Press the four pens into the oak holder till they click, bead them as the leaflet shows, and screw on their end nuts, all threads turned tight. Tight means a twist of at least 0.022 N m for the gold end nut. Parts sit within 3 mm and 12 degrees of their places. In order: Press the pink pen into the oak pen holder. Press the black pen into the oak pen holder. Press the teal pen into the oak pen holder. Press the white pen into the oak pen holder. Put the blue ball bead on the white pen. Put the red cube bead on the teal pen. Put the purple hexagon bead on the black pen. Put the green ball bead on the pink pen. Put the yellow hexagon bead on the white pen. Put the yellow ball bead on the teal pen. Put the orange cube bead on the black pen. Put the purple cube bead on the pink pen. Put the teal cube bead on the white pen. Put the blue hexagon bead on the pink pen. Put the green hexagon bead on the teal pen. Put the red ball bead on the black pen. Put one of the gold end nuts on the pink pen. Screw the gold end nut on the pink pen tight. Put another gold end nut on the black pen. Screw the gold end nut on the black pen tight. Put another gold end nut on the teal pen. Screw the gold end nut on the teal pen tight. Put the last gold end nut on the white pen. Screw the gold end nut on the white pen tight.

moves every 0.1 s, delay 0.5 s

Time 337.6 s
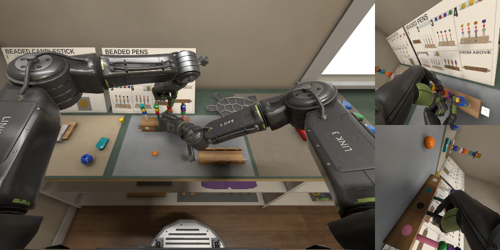C550 R482619362500540592400499501000t511539624i516557625m507546563r490543556l478542551e569556312 L483599362500600500573500432000t512462625i523447624m507456571r491460564l479460557e432541313 E500550

Lt499499500i500501500
Lt502501500i497500501m499500503r500500501l500500501
Lt502501500i497500501r499500502l500500502
Lt505496500i495498500l500501502
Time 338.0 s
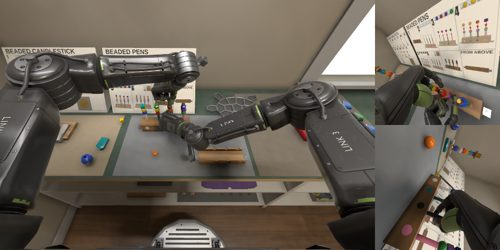C550 R482619362501540592400499501000t511539624i516557625m507546563r490543556l478542551e569556312 L482600362500600500574500432002t506465624i524440624m507456571r491460564l479460557e432541313 E500550

Li498504500
Lt501496500
Lt500502500
Li500505500
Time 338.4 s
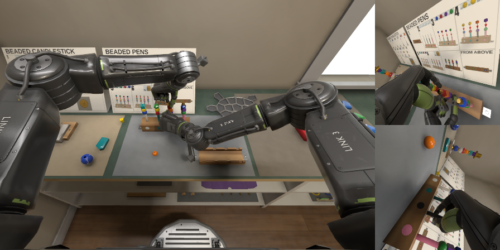C550 R482619362501540592400499501000t511539624i516557625m507546563r490543556l478542551e569556312 L482600362500600500574500432005t511467624i519438625m506456573r491460564l478460558e432541313 E500550

Lt501497499i501503499
Lt501490497i501508497m500501499r500499499l501500499
Lt502484496i502513495m500500497r500500497l501499497
L500499499500501500500t502484495i503515494
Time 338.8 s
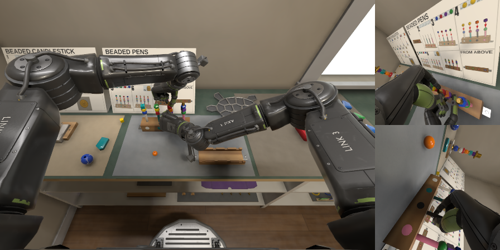C550 R482619362501540592400499501000t511539624i516557625m507546563r490543556l478542551e569556312 L482600362500600500574500432002t515465624i516440626m506456574r490460566l478461559e432541313 E500550

L500499499500517500500m500500497r500500497
L499499500500538500500m500500497r500500497l501500498e467495492
L498499499500548500500t501487496i501513495m500500497l500500498
L499499499500550500500t500486495m500500497r500500497l500500498e457499485
R500505498 L500500499499550500500t500485495i502514495m500500497r500499497l500500498
L500500499500549500500m500500497l500499498
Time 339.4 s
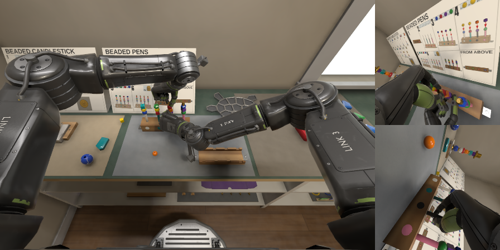C550 R482619362501540592400499501000t511539624i516557625m507546563r490543556l478542551e569556312 L482600362500600500573500432000t515464624i516442625m506456572r490460563l479460557e432541313 E500550

R500504498 L499499500501533499500t499486495m500500497r500499497l500499498e478503489
L499499500500513499500
Lt498487495m500500497r500499498l500499498
L499499500500500500500
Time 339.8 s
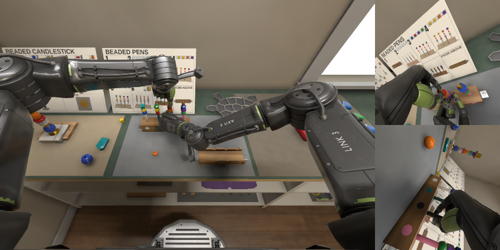C550 R482619362501540592400499501000t511539624i516557625m507546563r490543556l478542551e569556312 L482600362500600499517500401000t517464624i516443625m506456568r490460561l479460555e416539308 E500550

Lt498489496i501511495m500499499
L499499500t499495498i500505498m500500501l500500501
L500499500t500501500i500499500r500501501l500501501
Lt500503500i500497500
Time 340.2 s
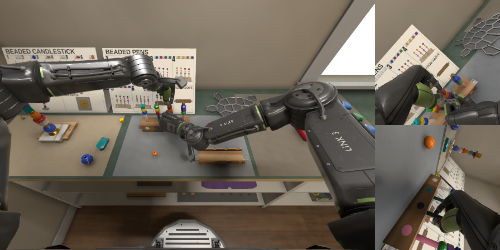C550 R482619362501540592400499501000t511539624i516557625m507546563r490543556l478542551e569556312 L483600362500600500468500405000t518463624i518443625m506456565r490459557l478459552e406541304 E500550

Lt500504500i500495500
L500495499t499506500i499494500m500500502r500500503l501500502
L500489499t498506500i498495500m500500506r500501504l501500503
L500487499t498503500m500500506l501501503
L500487499m500500503r500500505l501502503
